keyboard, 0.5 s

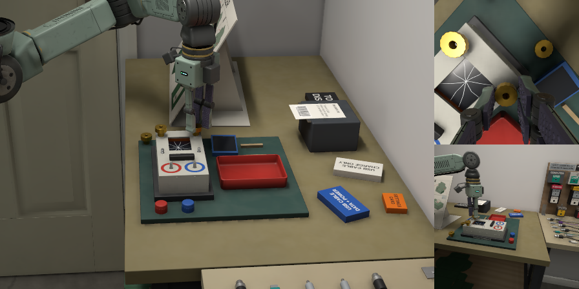R -27 669 1370, 0 100 0, 61 0 80, 25. Camera 767, 1 47 88, 100 -2 0

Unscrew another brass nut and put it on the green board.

> q6 x24
